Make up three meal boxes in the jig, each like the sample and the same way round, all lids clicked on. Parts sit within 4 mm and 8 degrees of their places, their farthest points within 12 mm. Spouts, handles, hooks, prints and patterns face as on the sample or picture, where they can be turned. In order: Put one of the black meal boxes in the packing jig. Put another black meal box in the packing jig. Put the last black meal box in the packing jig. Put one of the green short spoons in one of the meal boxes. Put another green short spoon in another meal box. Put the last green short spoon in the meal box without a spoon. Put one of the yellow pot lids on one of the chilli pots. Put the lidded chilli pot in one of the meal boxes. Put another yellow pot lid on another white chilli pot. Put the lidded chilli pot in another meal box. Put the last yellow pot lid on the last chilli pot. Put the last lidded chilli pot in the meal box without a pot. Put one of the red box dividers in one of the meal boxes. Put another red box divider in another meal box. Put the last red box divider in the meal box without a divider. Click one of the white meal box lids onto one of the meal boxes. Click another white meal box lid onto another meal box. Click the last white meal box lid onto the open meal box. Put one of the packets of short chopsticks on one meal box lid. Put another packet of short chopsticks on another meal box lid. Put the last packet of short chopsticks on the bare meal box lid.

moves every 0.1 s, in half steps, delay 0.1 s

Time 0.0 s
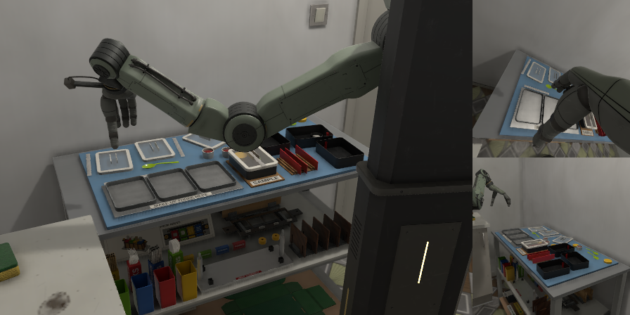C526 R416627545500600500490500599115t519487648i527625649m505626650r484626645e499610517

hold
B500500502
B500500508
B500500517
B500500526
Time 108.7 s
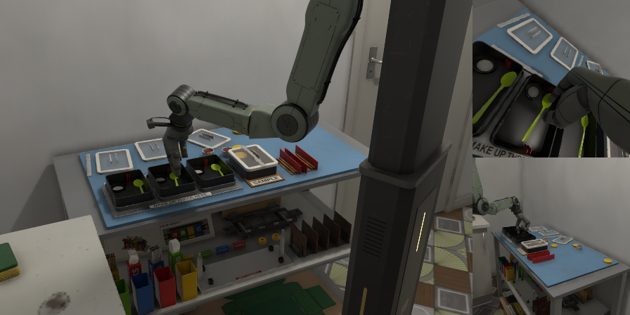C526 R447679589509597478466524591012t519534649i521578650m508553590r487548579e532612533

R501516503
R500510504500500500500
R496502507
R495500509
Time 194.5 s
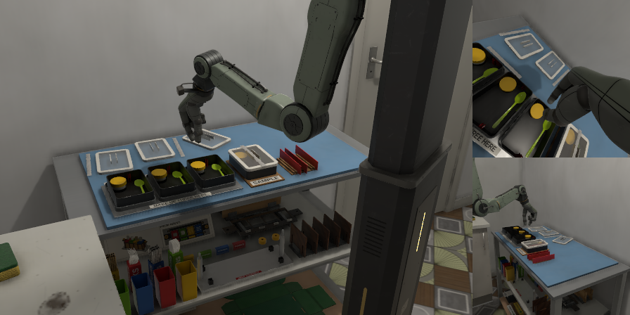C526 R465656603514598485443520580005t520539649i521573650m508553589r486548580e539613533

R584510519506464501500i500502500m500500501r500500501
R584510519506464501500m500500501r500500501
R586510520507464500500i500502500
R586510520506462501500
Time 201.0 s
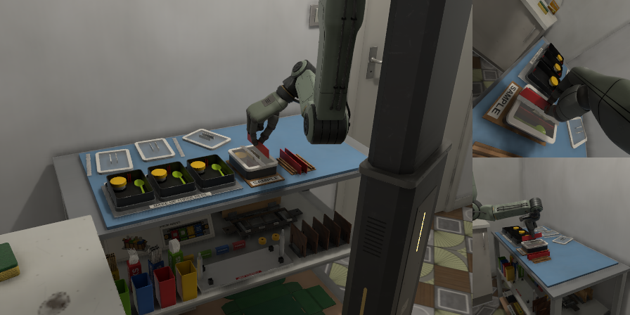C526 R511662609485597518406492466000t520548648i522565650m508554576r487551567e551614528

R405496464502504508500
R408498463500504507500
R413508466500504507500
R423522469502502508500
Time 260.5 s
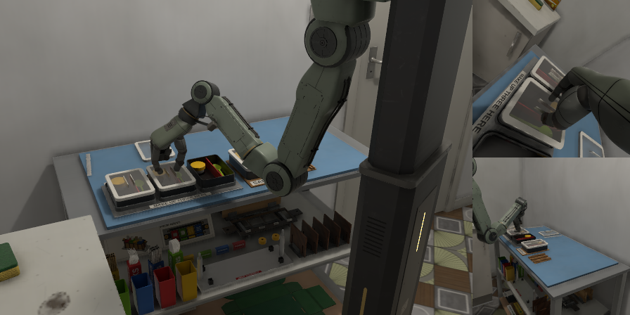C526 R443672581495599511407499463018t520530649i520581650m508552588r486548580e529657542

R494450518
R488446537t500499500i500501500m500500501
R479468564
R473496586
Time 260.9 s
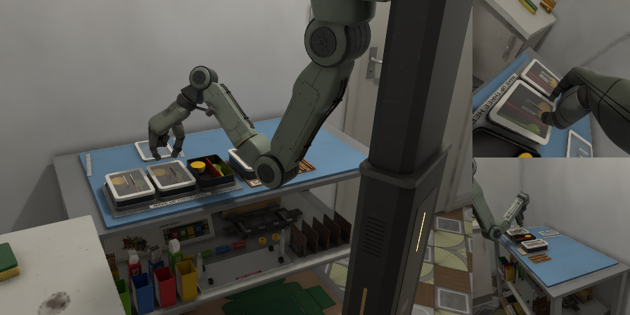C526 R441662587494599511407499463017t520531649i520582650m508552589r486548580e523654547

R471510594
R469510593
R469510593503500499500
R471512594
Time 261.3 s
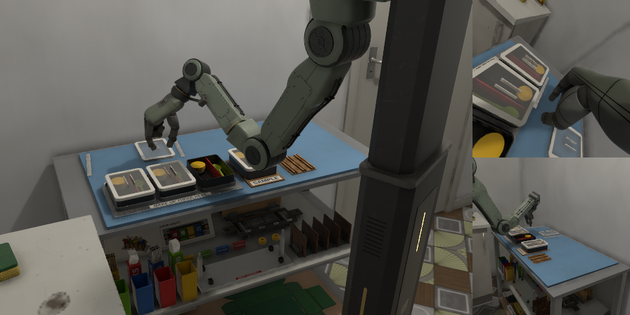C526 R433664610495599510407500462018t520530649i520583650m508552590r486548580e514645563

R470512596502500501500
R469512593
R471512590
R473510586
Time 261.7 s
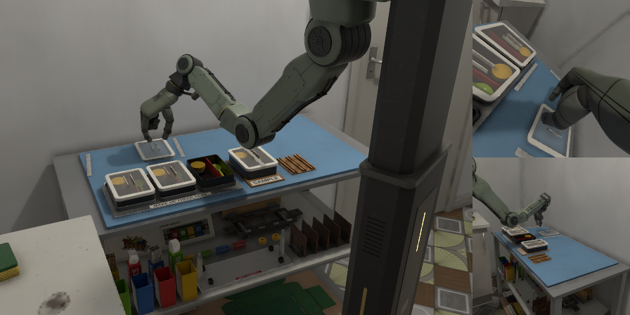C526 R427666628496599510407500462018t520530649i520583650m508552590r486548580e509636574

R475512578
R478516566
R481522556
R487526539
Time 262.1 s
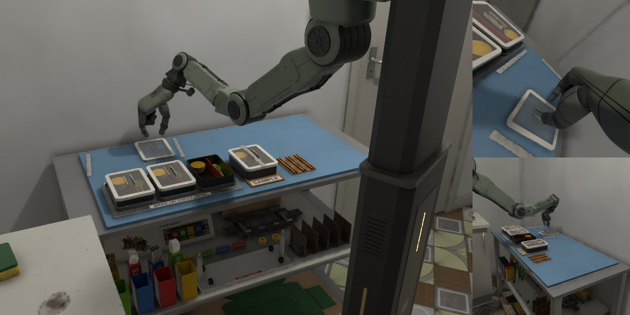C526 R422670646496599510407500462018t520530649i520583650m508552590r486548580e502620588

R493526519503500499500
R497518505
hold
hold
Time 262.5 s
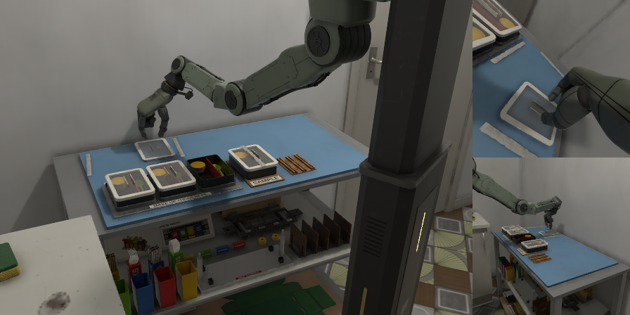C526 R421674648496599511407500462018t520530649i520583650m508552590r486548580e501617590

R500500500
R499504502
R499516502
R500526500
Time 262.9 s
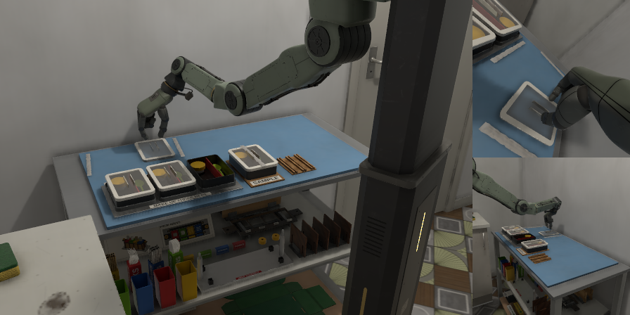C526 R421675648496599511407500462018t520530649i520583650m508552590r486548580e501617590

R500532500
R500532500
R500528500
R500522500
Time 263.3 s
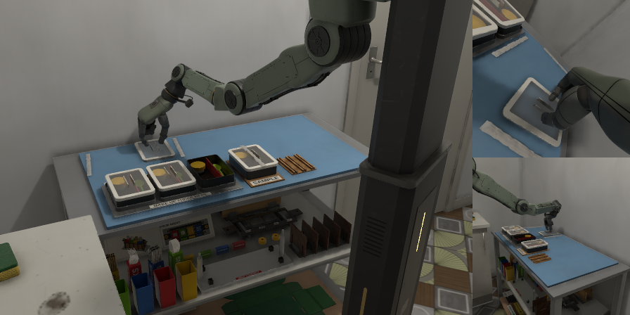C526 R421682649496599511407500462018t520530649i520583650m508552590r486548580e501617590

R500512500
hold
R501502498t500501500
Rt500504500i500497500
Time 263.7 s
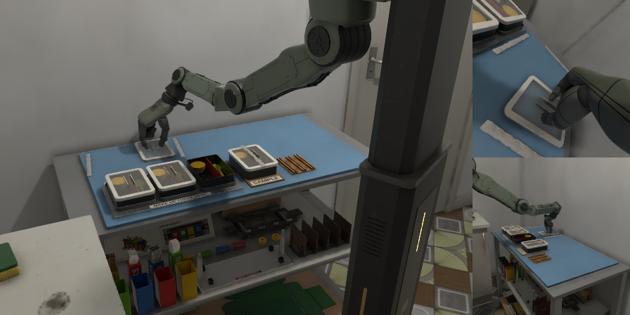C526 R421683649496599511407500462018t520530649i520582650m508552590r486548580e501616590

Rt500505500i500496500
Rt499505500
Rt499504500i500496500
Rt500499500i501495500
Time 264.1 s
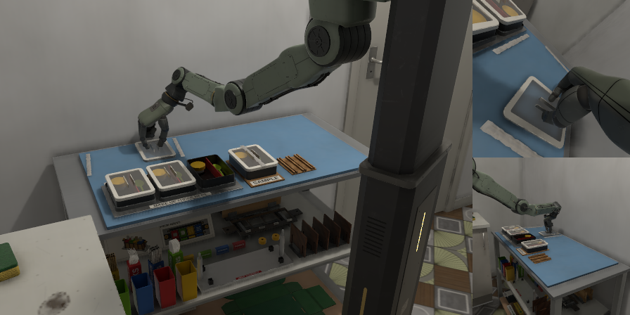C526 R421683648496599511407500462013t519534649i520580650m508552590r486548580e501617590

hold
Ri501494500
Ri500495500
Ri500494500
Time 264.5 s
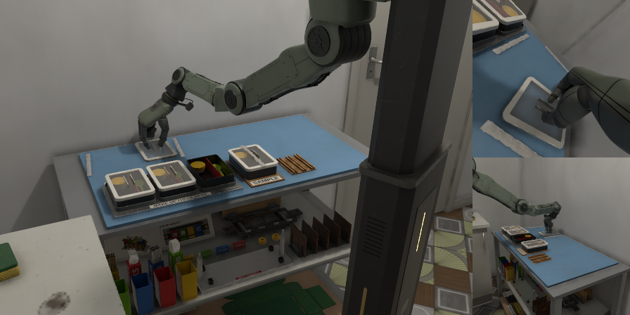C526 R421683648496599511407500462013t519532649i521576650m508552590r486548580e501617590

Ri500494500
Ri501493500
Ri501493500
Ri501492499
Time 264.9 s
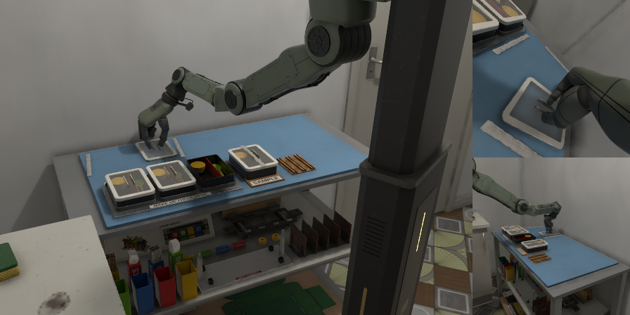C526 R421683648496599511407500462011t519531649i521570651m508552590r486548580e501617590

Rt500506499i501494498
Rt501512498i502491497m500500497r500500498
Rt501517496i502488495m500500496r500500496
Rt501518496i502486495
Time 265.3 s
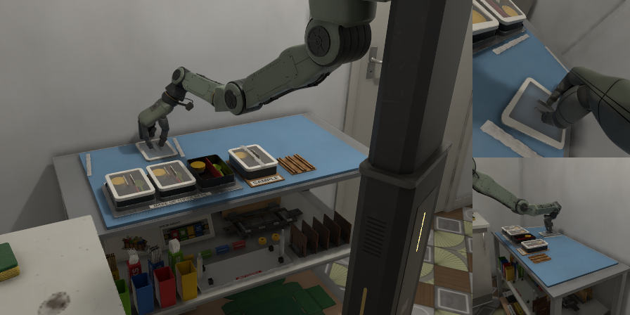C526 R421683648496599511407500462010t519531649i522568651m508552587r486548578e501617590

Rt502516496m500500496r500500496
Rm500500496r500500497
Rr500500497
Rm500500496r500501497
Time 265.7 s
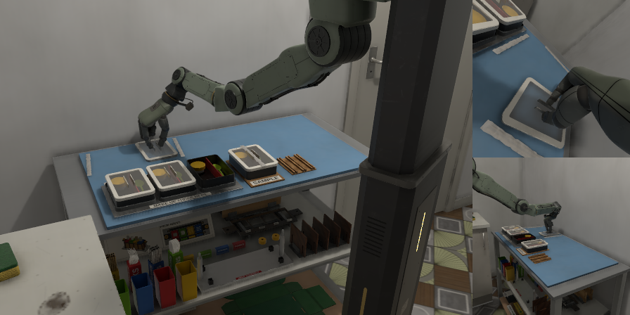C526 R421683648496599511407500462009t519532649i522568651m508552583r486549574e501617590

R500496500
R500482500m500500496r500501497e500482500
R500466500e500462500
R500456500m500500497r500501497e499452502
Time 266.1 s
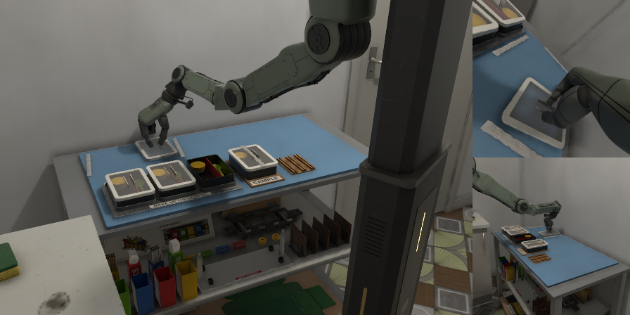C526 R421681649496599511407500462009t519532649i521568651m508553579r486550570e501616590

R501464498e500462500
R500480500m500501498r500501498e500478500
Re500494500
hold
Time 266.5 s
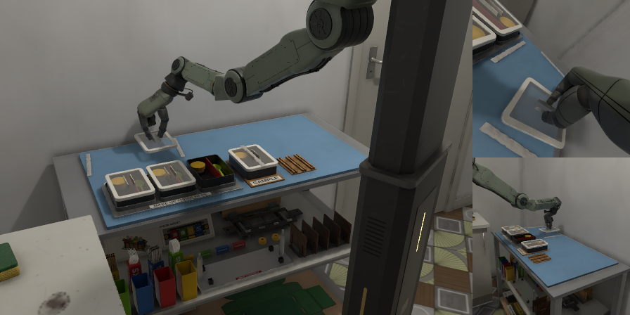C526 R421674648496599511407500462009t519532649i521568651m508553576r486551568e501608590

hold
hold
R500496500
R501482498
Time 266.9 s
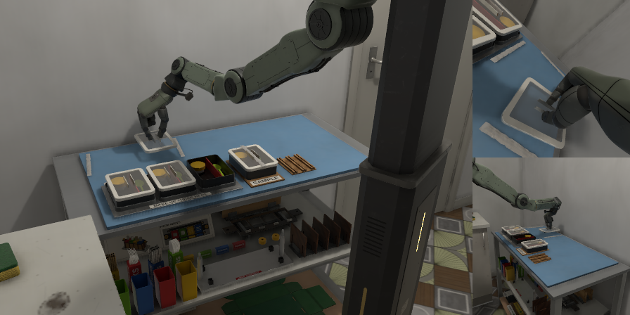C526 R421674648496599511407500462010t519532649i521568651m508554576r486551567e501608590

R504468493
R518468481
R531476467500498500500
R539484460
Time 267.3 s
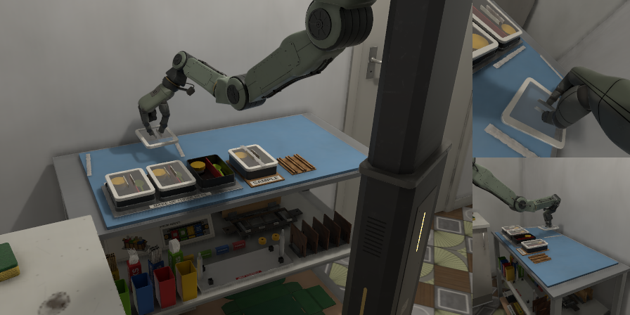C526 R424668646496599512407500462010t519532649i521568651m508554576r486551567e503612587

R546486453
R552490447
R557492441498498499500
R564490433
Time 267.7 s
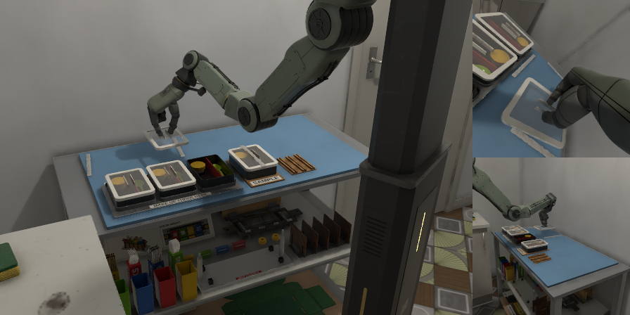C526 R434665635495599512408500461010t519532649i521568651m508554576r486551567e511625578

R569488429498498499500
R569488429
R569488429498498499500
R569490429
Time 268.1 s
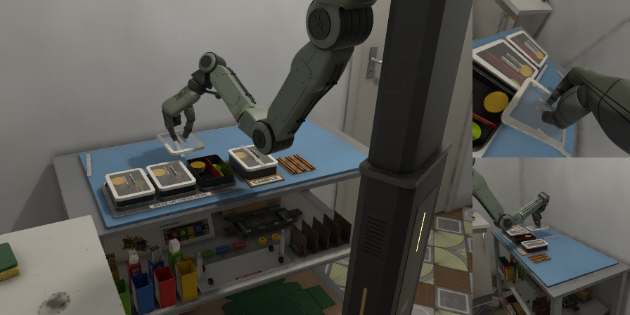C526 R449662620495599512408500460010t519532649i521568651m508554576r486551567e521637566

R569490429497498498500
R570490427497498498500
R568496431
R563510435498498499500
